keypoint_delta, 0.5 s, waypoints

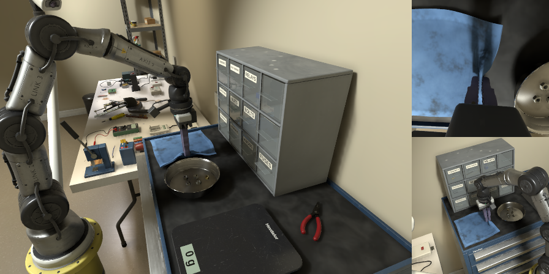R -84 403 639, 1 100 -3, 31 -3 -95, 5. Camera 435, -3 49 87, 100 5 0

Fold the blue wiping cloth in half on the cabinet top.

R473456585517498443519482437
